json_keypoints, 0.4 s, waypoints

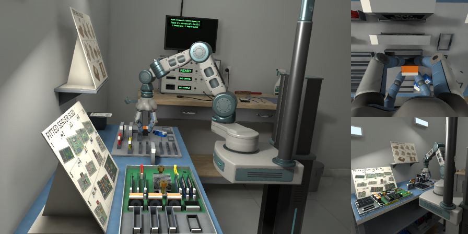R 470 -296 63, -1 -1 -100, -71 -71 1, 37, tips 0 -29 156, 29 0 157, 0 28 157, -28 0 157. Base. Camera 513 1277 486, -12 -97 -22, -99 11 7
{"arm": {"points": [471.3, -295.2, 182.7, 490.8, -275.6, 62.4, 450.0, -316.1, 62.9], "thumb": [0.0, -28.7, 156.2], "index": [29.3, 0.0, 156.6], "middle": [0.0, 27.8, 157.0], "ring": [-28.0, 0.0, 156.8]}, "base": [0.0, 0.0, 0.000]}

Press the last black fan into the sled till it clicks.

{"arm": {"points": [467.2, -272.8, 236.5, 479.7, -256.6, 116.4, 453.9, -290.7, 116.7], "thumb": [0.0, -5.7, 144.1], "index": [-5.4, 0.0, 137.7], "middle": [0.0, -7.7, 135.4], "ring": [6.5, 0.0, 136.4]}}
